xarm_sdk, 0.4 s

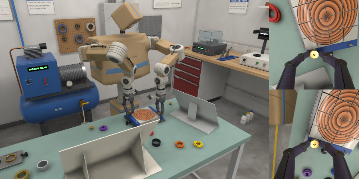R 225 -111 57, 0 0 -100, 99 13 0, 21, tips 0 -18 146, 0 19 147. L 360 48 58, 0 0 -100, -94 34 0, 22, tips 0 21 146, 0 -18 147. Base. Camera 1143 -739 728, -73 54 -41, 60 80 -1
right.set_servo_cartesian([224.7, -110.9, 56.6, -179.9, 0.1, 97.7])
right.set_gripper_position(139)
right.move_thumb(0.0, -17.7, 146.2)
right.move_index(0.0, 19.5, 146.5)
left.set_servo_cartesian([360.5, 48.5, 57.8, 179.9, -0.1, -109.7])
left.set_gripper_position(152)
left.move_thumb(0.0, 20.9, 145.8)
left.move_index(0.0, -18.2, 147.2)
base.move(0.0, 0.0, 0.0)

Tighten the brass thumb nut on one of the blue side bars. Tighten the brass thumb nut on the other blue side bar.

right.set_servo_cartesian([225.1, -110.6, 56.9, -179.8, 0.0, 88.2])
right.set_gripper_position(24)
right.move_thumb(0.0, 11.9, 129.8)
right.move_index(0.0, -22.7, 121.9)
left.set_servo_cartesian([360.1, 49.5, 56.6, 179.9, 0.3, -119.7])
left.set_gripper_position(23)
left.move_thumb(0.0, -9.2, 131.3)
left.move_index(0.0, 21.8, 122.4)
base.move(0.0, -0.1, 0.0)
